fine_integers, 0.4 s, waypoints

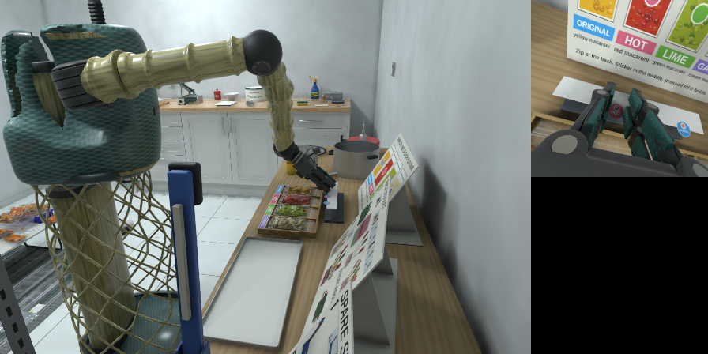R 826 36 86, 74 -15 -66, -20 -98 0, 24. Camera 610 -1231 599, -2 94 -35, 100 1 -4
82552,3576,8649,27744,-2745,12636,2370

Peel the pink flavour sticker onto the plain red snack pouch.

80321,3659,10887,27718,-2750,12737,2293
